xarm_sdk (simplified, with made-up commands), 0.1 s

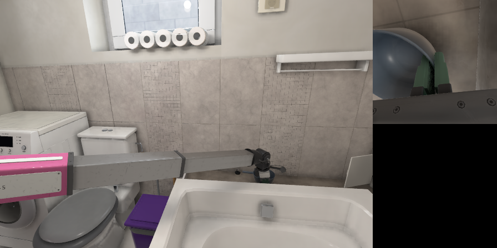R 951 830 55, 20 17 -96, 0 -98 -18, 5. Camera 728 -230 754, -20 93 -31, 98 20 -4
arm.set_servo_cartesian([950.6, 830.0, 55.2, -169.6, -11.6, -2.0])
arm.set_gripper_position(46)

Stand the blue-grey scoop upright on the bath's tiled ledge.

arm.set_servo_cartesian([950.5, 830.5, 52.5, -169.5, -11.6, -2.0])
arm.set_gripper_position(0)
